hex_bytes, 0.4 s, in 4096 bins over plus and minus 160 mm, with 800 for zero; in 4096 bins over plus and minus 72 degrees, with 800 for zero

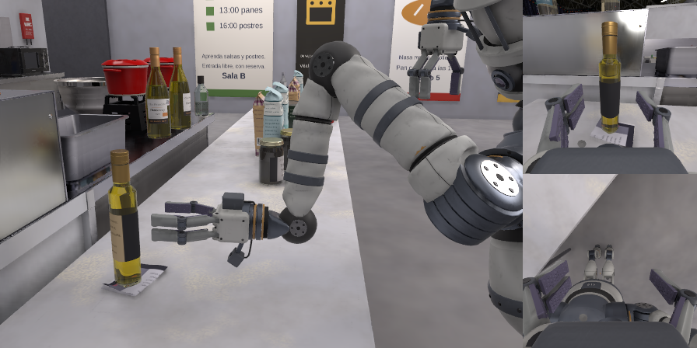R 376 105 966, 2 100 -3, 80 0 60, 120. L -166 291 736, -100 -4 3, 3 0 100, 85. Camera 420, 0 28 96, 100 0 0

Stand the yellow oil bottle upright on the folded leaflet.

80080180080080080000085E7FA5ED7FE7DC80649F
